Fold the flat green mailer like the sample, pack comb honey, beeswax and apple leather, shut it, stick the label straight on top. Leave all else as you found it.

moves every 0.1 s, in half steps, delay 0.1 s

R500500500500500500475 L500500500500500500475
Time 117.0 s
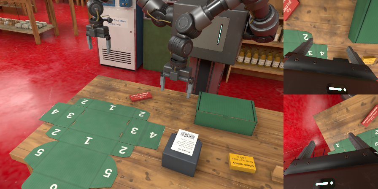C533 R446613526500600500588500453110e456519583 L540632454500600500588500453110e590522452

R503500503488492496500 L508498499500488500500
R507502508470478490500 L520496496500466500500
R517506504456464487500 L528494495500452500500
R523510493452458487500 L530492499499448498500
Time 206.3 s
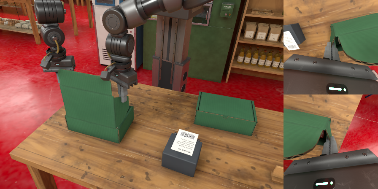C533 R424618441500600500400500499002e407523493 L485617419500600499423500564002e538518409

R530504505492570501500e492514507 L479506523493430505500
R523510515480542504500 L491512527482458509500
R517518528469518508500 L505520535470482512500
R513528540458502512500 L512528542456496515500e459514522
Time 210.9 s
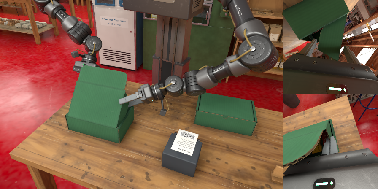C533 R434632455478574437407504536002e390549522 L483632433407537497476433430082e596569417

L485506499
hold
hold
R500500496500496500520
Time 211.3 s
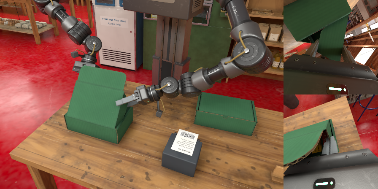C533 R434632455477574437407503537002e390550522 L480633433407537496477433430070e592571417

R495498493501494502500
R497492497501494502500
R501484508
R508468527
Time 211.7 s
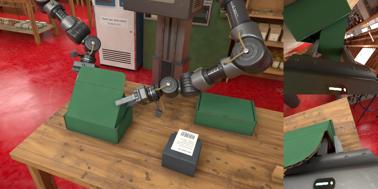C533 R433631455478574436406502535022e390548522 L480633433407537496477433430070e591571417

R510456537501502497500e490486508
R489460532505516492500e496480491
R463470521509532484500e503476480
R447476512510540481500e502468478
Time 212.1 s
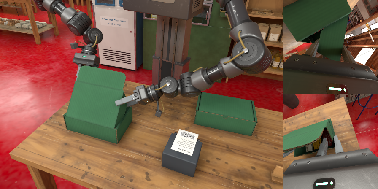C533 R433624461477576439409505540022e388546523 L479633433407537496476433430070e591571417

R445474508513546478500e503448469
R455456494517558472500e517408438
R467434476519570467500e530366417
R496424457520578464500e551352405
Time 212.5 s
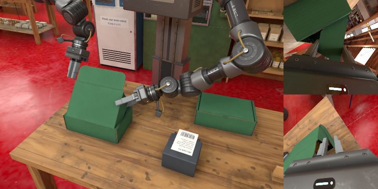C533 R424616462474585455430515570022e389535517 L479633433407537496476433430070e591571417

R530428445524582463500e571368408
R561440437523584461500e581408415
R579458439523584459540e584442424
R593478442523582459540e576478436
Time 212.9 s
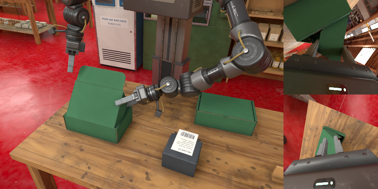C533 R431604451480596482483515597022e401510499 L479633433407537496476433430070e591571417

R600492444522578462540e576496441
R604512449515556473540e575512445
R599526457508528486540e577522449
R572538487506508493531
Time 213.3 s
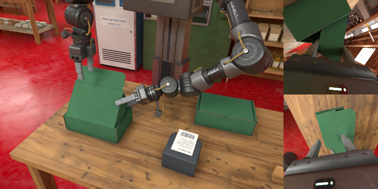C533 R450603440498600500530501595074e417508487 L479633433407537496476433430070e591571417

R539540517507502495500
R512542532
R507544529
R505548524 L498500501501500497500
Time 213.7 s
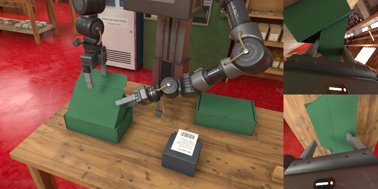C533 R458611442501600503533497594097e423514482 L480633433407536496476432431070e591571417

R504556520 L498502501500500500500
R501562513 L498504501498500501500
R498566507 L501506502496500500500
R496566495506498498500 L501504502496500500500
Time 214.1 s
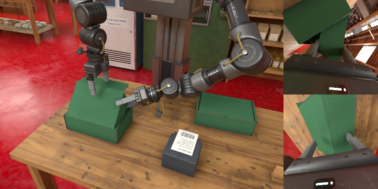C533 R459621445501600504533496594097e423522482 L480634434407535495477429433070e591572418

R492562484513498495506 L499504503496500500500
R488552475514500497500 L499504503496500500500
R488540470510500498494 L499504503
R491526478506500498500 L501502502497500499500
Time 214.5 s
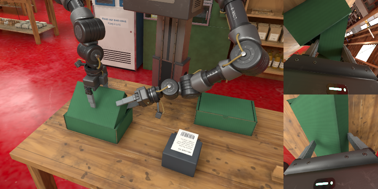C533 R458632442504599513532487594104e430531480 L480635434406534493478427435070e591574419

R493514488504498499500
R494506496502498499500 L499502503
R495504498500500500500
hold
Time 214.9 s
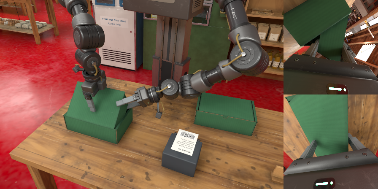C533 R458634440506599516532483593096e436534478 L480635434406534493478427436070e591574419

hold
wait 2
L496500500500504500512
L494498496500506500500
L499494496
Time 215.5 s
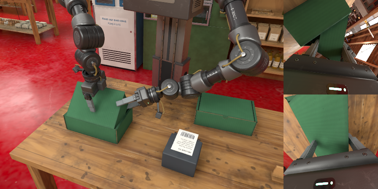C533 R458634439506599516532483593096e436534478 L480635434406534493478427436070e591574419

R496504500496500501496 L516490496
R495514504487500505500 L548482501
R494524507478502509500 L578472497499498496500
R495530510470502512500 L603470483495486483500e590448493
